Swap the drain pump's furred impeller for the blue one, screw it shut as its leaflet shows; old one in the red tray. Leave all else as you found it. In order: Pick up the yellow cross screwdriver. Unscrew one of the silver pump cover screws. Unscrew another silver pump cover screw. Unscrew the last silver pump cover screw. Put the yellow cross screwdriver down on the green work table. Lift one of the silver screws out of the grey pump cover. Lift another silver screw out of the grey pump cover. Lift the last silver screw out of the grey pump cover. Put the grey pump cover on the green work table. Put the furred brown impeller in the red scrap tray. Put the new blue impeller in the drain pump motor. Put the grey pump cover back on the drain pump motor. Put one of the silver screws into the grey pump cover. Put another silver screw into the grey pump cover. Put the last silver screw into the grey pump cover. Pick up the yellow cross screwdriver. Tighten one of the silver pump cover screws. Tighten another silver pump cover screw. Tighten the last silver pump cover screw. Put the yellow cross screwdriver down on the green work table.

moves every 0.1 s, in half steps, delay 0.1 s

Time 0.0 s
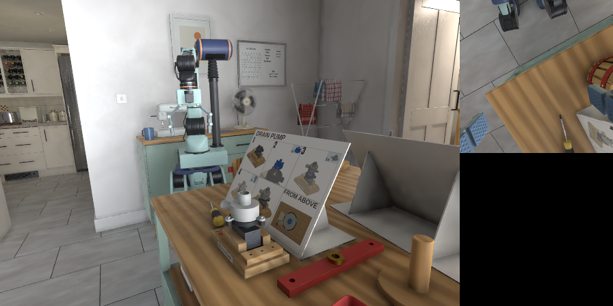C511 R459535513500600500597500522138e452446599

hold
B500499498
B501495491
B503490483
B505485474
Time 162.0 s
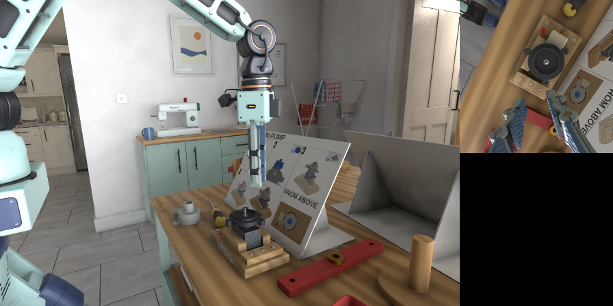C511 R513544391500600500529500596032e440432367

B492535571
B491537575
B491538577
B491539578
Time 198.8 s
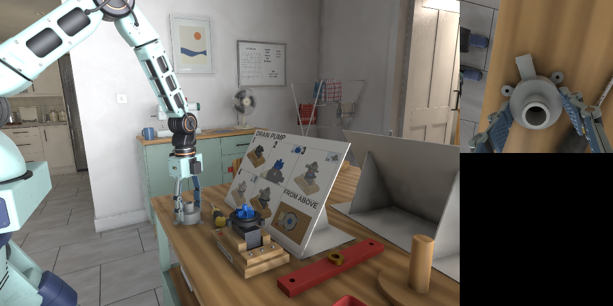C511 R464587442500600500556500583069e435442408

R498416500
R498396500
R500386500
R504390494
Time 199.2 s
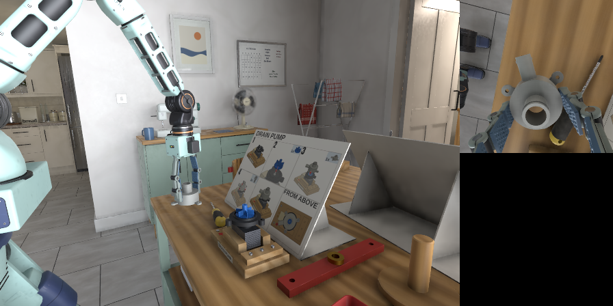C511 R464568442501600500556499583069e428432402

R526414472e475468452
R553442451
R571470431
R577490421
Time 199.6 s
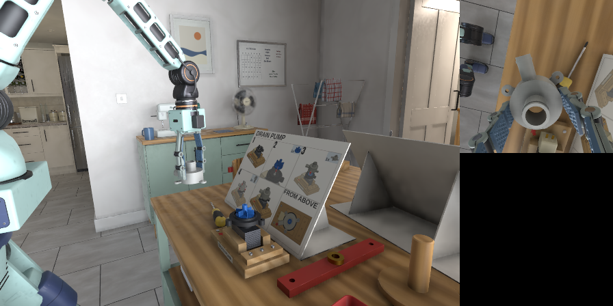C511 R472552434500600500556500583069e421424392

R581500417500498500500
R581502419
R581500421
R579500419
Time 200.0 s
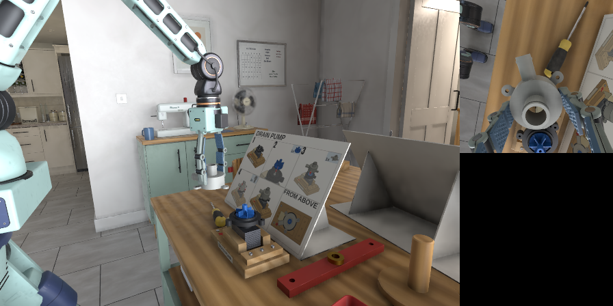C511 R488551416499600500556500583069e427427385

R579500419
R575504423
R555516445e534528472
R532528466
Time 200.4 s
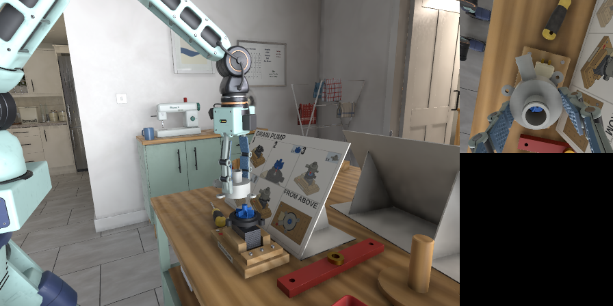C511 R505552399499600500556500583069e435432378

R512520488
hold
hold
hold
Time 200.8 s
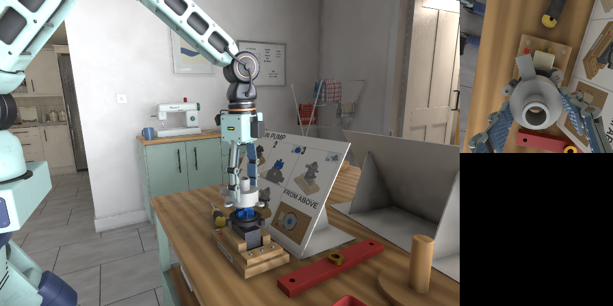C511 R507555397500600500556500583069e439435375

hold
R502514500
R502528500
R502536498500498500500
R502532498
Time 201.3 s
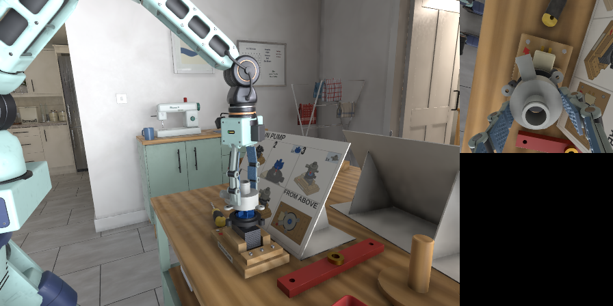C511 R507558397500600500556500583069e440437376

R500524500
R500514500
R500510500
R500510500
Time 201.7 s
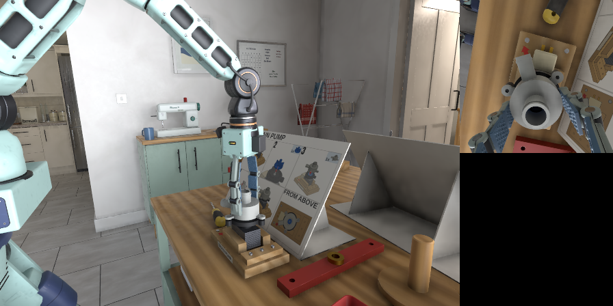C511 R508564397500600500555500584069e442439376

hold
hold
R500504500500500500521
hold
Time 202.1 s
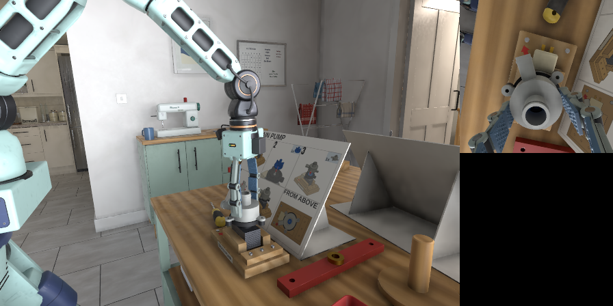C511 R508565397500600500555500584069e443440376

hold
hold
hold
hold
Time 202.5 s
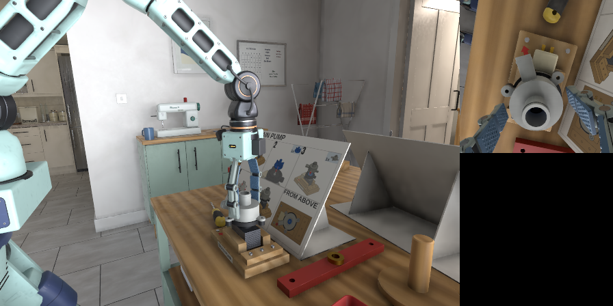C511 R508565397500600500555500584090e443440376

R500452500
R502410498500492500460
R506414492500456500460
R512446482500418502460
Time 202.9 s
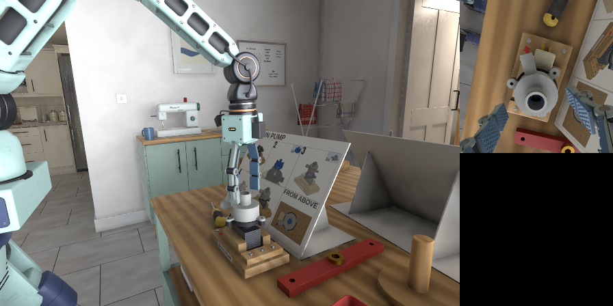C511 R508553396501600500549500587087e439436376

R516476476500402502460
R516488476500396500460e511512454
R512498478500394500462
R512500478500396500500
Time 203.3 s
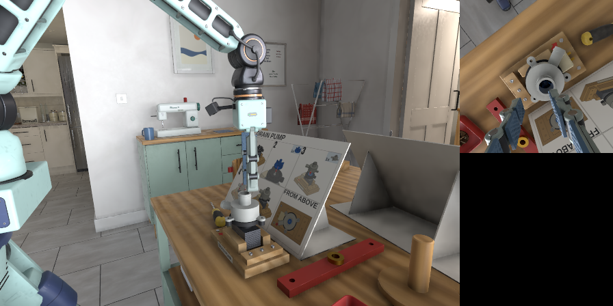C511 R511548392500600500478500598034e438435368

R512500478500398500500
R510502478500398502500
R510502476500396502500
R510506474500394500500
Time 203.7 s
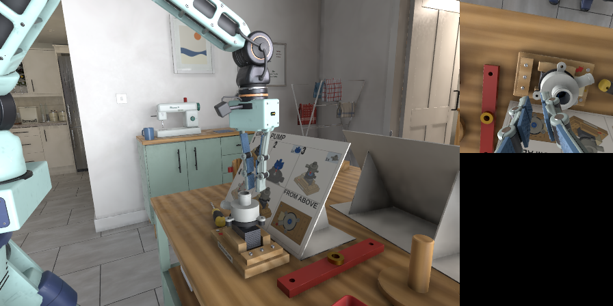C511 R513548387500600500416500554017e440439360

R510518474502396500500e513528452
R508538474502402500500e519538454
R506570482500440500500e524542472
R502598494500476500500
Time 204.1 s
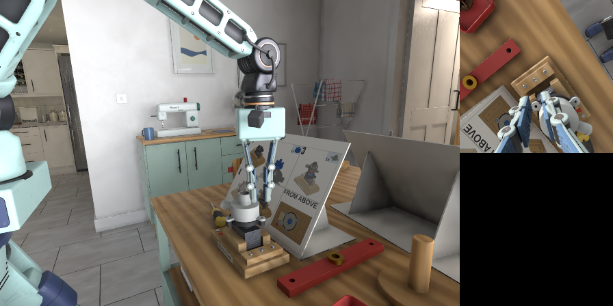C511 R515554382500600500401500485017e443445350

R502614500
R500606500
R500562500
R500520500
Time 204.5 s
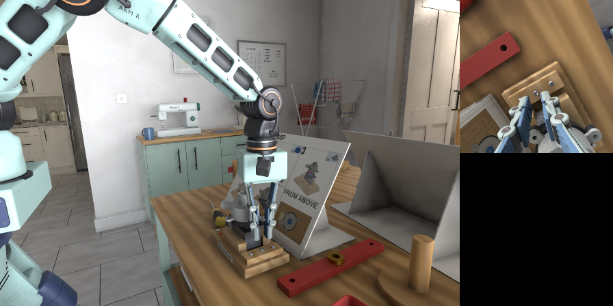C511 R515576382499600500402499480017e451456349

R500500500
R498498500498500498500
R500500500
R500500502500500500500
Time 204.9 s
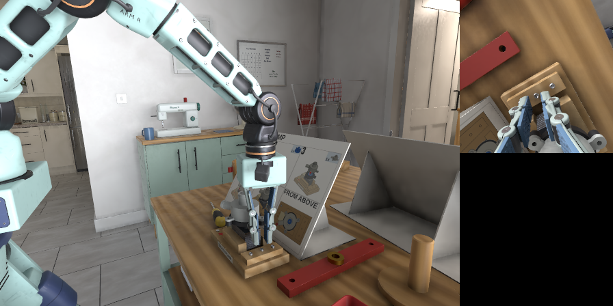C511 R515577381500600500402500480017e451457350

R500504500
R498516502
R498530504
R498530504
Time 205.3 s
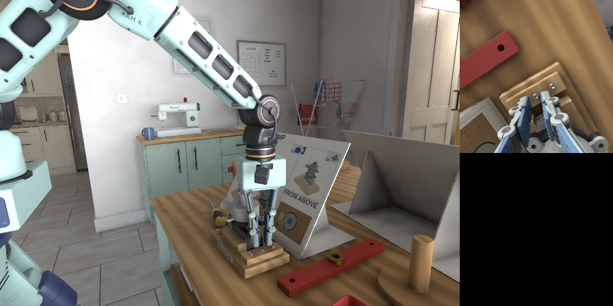C511 R515579382500600500402500480017e452457350

R500522500
R500510500
hold
hold
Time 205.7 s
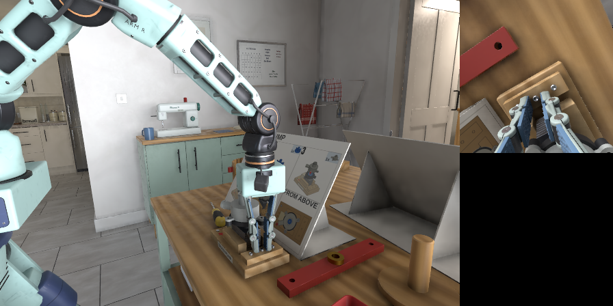C511 R515582382500600500402500480017e453460351

R498508500500500500492
R498508500500500500492
R498508500500500502486
hold
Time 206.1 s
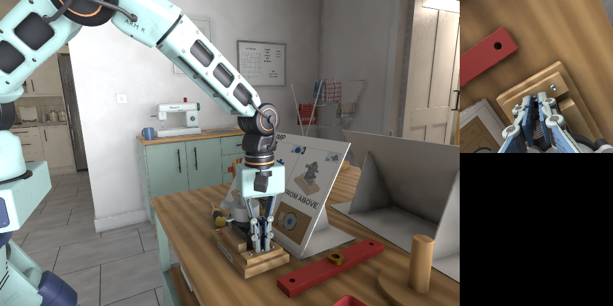C511 R515582382501600500402501480008e453459351

hold
hold
hold
hold
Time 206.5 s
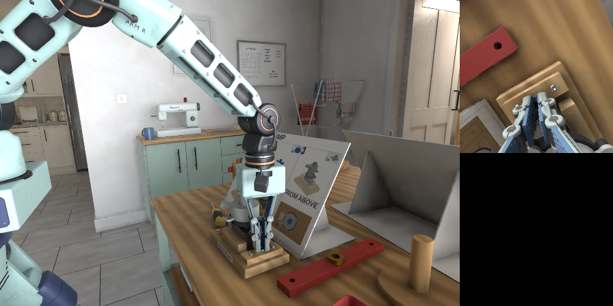C511 R515582382500600500402500480007e453460351

R498482500
R498454500
R500418500
R500396500e466450492
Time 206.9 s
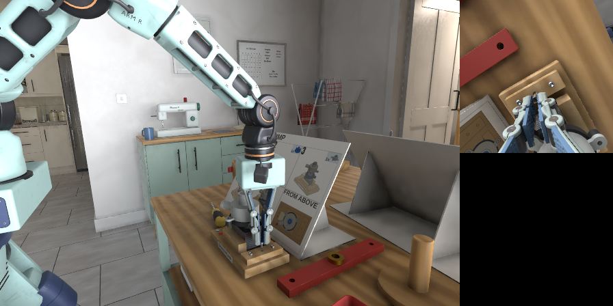C511 R515576382500600500402500480007e451457350

R500386502e464450494
R498392508500502502500e466454502
R490416542500512502500
R479452576500520502500
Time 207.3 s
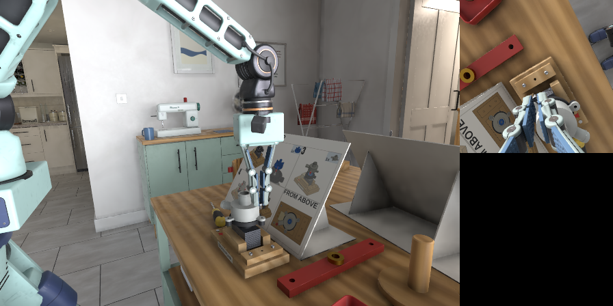C511 R515553384500600500402500482007e444446350

R473478602500526500500
R473500606500526500500
R477532590500522500500
R483560562500516500500
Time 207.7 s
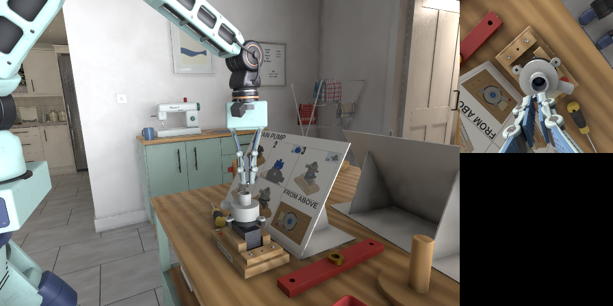C511 R509549405500600500400500500007e443441361

R492570534502510500500
R498558510
R500534500
hold
